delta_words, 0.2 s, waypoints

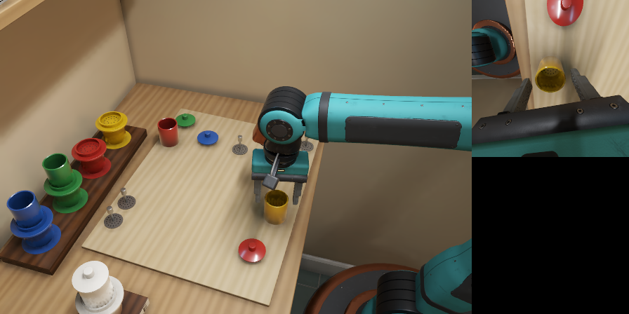R 87 692 602, 0 100 0, -100 0 8, 70. Camera 768, 0 69 73, 100 0 0

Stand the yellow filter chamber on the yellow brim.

R left 1 down 15 away 1
